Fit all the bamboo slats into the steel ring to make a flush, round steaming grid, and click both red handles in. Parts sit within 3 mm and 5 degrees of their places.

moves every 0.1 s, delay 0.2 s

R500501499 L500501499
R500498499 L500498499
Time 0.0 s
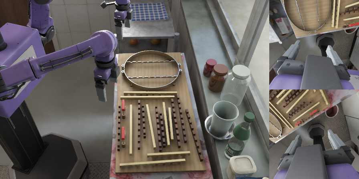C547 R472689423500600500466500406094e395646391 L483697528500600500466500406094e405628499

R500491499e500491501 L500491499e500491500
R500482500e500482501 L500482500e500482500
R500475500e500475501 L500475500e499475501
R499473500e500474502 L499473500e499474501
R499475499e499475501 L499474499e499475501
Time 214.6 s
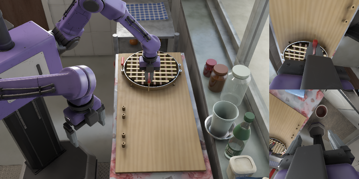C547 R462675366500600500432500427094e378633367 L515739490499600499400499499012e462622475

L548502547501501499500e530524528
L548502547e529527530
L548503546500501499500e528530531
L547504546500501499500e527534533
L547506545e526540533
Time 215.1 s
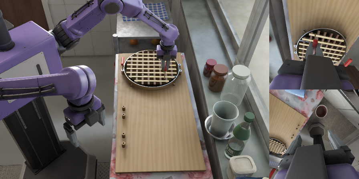C547 R462675366500600500432500427094e378633367 L539739514499600500400499501012e479635490

L542507540500501499500
L535508533
L522510520
L511511508
L503508498501500499500
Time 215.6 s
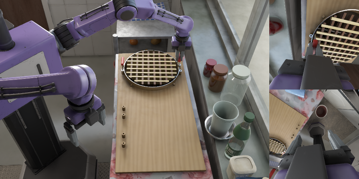C547 R462675367500600500432500427094e378633366 L557743533499600499400499502012e488651503

hold
hold
hold
hold
L500505501
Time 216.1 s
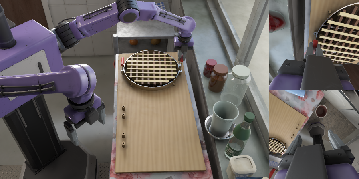C547 R462675367500600500432500427094e378633365 L559745534500600500400500502012e488652503

L500508502
L500511502
L500512501
L500513500
L500512499
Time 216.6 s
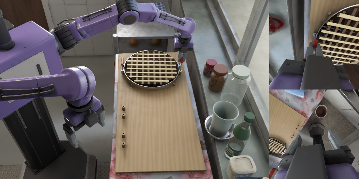C547 R462675366500600500431500427094e378633366 L559747533500600500400500502012e489655504

L500509499
hold
hold
hold
hold
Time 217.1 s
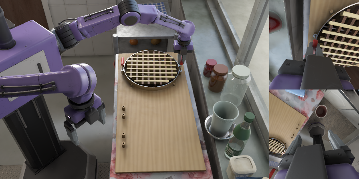C547 R462675367500600500432500427094e378633366 L559751534500600499400500502013e490656504

L500506497
L499513497
L499515498
L500513498
L500514498
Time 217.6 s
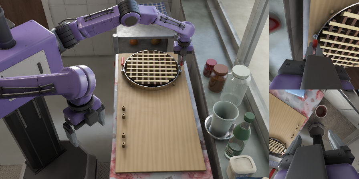C547 R461675366500600500432500427094e378633365 L559752534500600500400500502013e490657503

L500512499
L499504499
L499496499
L499494499
hold
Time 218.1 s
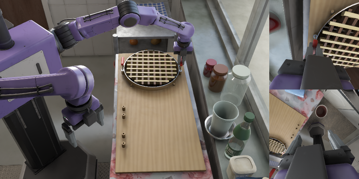C547 R461675366500600500432500427094e378633366 L559752534501600501400501502013e490657504

hold
hold
hold
hold
hold
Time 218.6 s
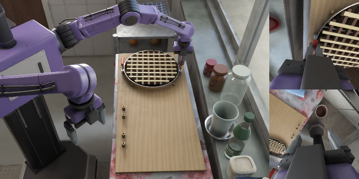C547 R462675367500600500431500427094e378633365 L559752534500600500400500502013e490656503

hold
L499500498
L499503498
L499504498
L499502498500500500511
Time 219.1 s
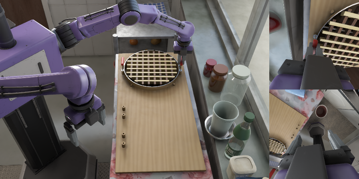C547 R462675367500600500432500427094e378633365 L559752534500600500400500502012e490656503

L499501498500500500500
hold
hold
L500499499
L499494499
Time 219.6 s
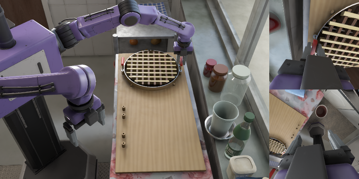C547 R462675367500600500432500427094e378633365 L559752534500600500400500502023e490657503

L499487499
L499480498
L498476496500500500540e496490501
L490480489500500500540e494483495
L480486480500500500540e491476488
